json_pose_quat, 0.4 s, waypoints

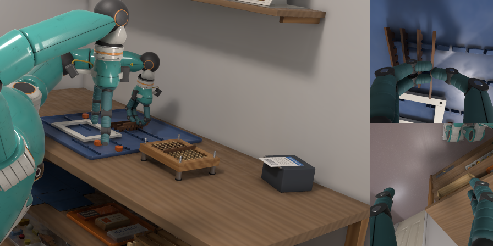R 292 -329 270, 0 0 -100, 0 100 0, 126, tips 0 -75 146, 12 74 147, -12 74 147. L 490 525 38, -9 13 -99, 51 -85 -16, 0, tips 0 9 129, 12 -7 130, -12 -7 130. Base. Camera 177 -1576 637, 22 94 -26, 97 -20 11
{"right": {"position": [0.292, -0.329, 0.270], "rotation": [0.000, 0.000, 1.000, 0.000], "gripper": 0.126, "thumb": [0.000, -0.075, 0.146], "index": [0.012, 0.074, 0.147], "middle": [-0.012, 0.074, 0.147]}, "left": {"position": [0.490, 0.525, 0.038], "rotation": [0.076, -0.961, -0.265, 0.023], "gripper": 0.000, "thumb": [0.000, 0.009, 0.129], "index": [0.012, -0.007, 0.130], "middle": [-0.012, -0.007, 0.130]}, "base": [0.000, 0.000, 0.000]}

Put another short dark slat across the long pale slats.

{"left": {"position": [0.505, 0.475, 0.075], "rotation": [0.068, -0.963, -0.259, 0.020], "thumb": [0.000, -0.009, 0.115], "index": [0.012, 0.007, 0.121], "middle": [-0.012, 0.007, 0.121]}}
